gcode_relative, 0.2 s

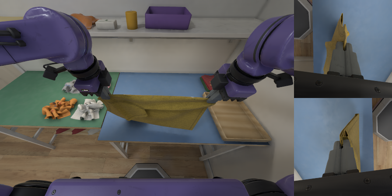R 352 -234 283, 20 -1 -98, -98 4 -20, 4. L 370 153 283, 19 -1 -98, 98 -5 19, 4. Base. Head 0 50. Camera 127 0 556, 64 0 -77, 0 -100 0

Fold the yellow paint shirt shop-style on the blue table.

T1 G91 G1 X-13.2 Y1.7 Z21.8 A-0.2 B-1.5 C0.7 S5.8
T2 G91 G1 X-17.2 Y2.4 Z21.4 A-0.1 B-1.5 C0.5 S0.0
